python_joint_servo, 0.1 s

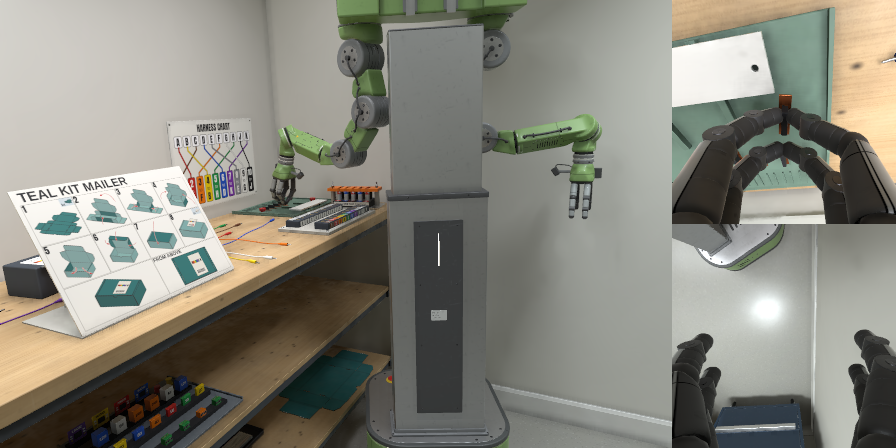R joints 98 -45 67 76 138 122 67, 40 -478 37, 0 0 -100, 89 -46 0, 126, tips 18 -74 147, 18 74 147, -18 74 147, -18 -74 147. L joints 49 -14 42 79 36 -113 -47, 364 531 58, 15 21 -97, -82 58 0, 1, tips 18 9 146, 18 -8 147, -18 -6 145, -18 5 145. Torso joints 814. Base. Camera -1508 200 370, 97 6 -22, 5 -100 -5
right.servo_j([1.714, -0.785, 1.169, 1.335, 2.404, 2.133, 1.173])
right.gripper.move(0.126)
right.move_thumb(0.018, -0.074, 0.147)
right.move_index(0.018, 0.074, 0.147)
right.move_middle(-0.018, 0.074, 0.147)
right.move_ring(-0.018, -0.074, 0.147)
left.servo_j([0.854, -0.238, 0.730, 1.380, 0.626, -1.976, -0.825])
left.gripper.move(0.001)
left.move_thumb(0.018, 0.009, 0.146)
left.move_index(0.018, -0.008, 0.147)
left.move_middle(-0.018, -0.006, 0.145)
left.move_ring(-0.018, 0.005, 0.145)
torso.move(0.814)
base.move(0.000, 0.000, 0.000)

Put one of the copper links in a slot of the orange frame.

right.servo_j([1.714, -0.784, 1.169, 1.334, 2.404, 2.133, 1.174])
left.servo_j([0.799, -0.287, 0.786, 1.429, 0.681, -2.048, -0.836])
left.gripper.move(0.000)
left.move_thumb(0.018, -0.001, 0.142)
left.move_index(0.018, 0.007, 0.140)
left.move_middle(-0.018, 0.007, 0.140)
left.move_ring(-0.018, -0.008, 0.139)
